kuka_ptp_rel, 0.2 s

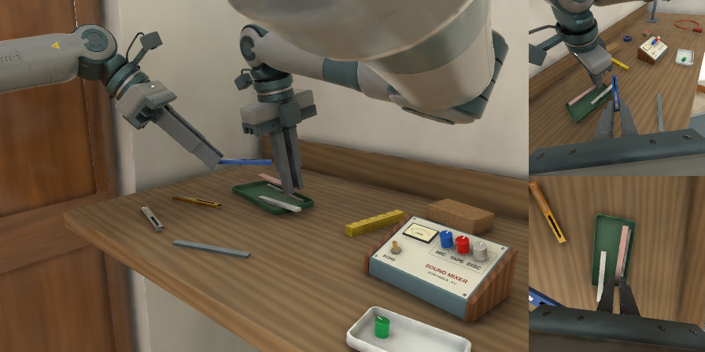R joints 72 34 -69 77 61 -100 7, 743 -331 44, 9 -19 -98, 50 -84 21, 11. L joints 72 8 -70 69 -81 62 -45, 689 -190 110, -7 -74 -67, -100 9 0, 13. Torso joints 660. Camera -44 -266 292, 96 -2 -28, -2 -100 0

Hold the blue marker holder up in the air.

R: PTP_REL {A1 -0.05, A2 -0.01, A3 0.01, A4 -0.03, A5 -0.03, A6 0.04, A7 -0.02}
R: GRIP(0.0)
L: GRIP(0.5)
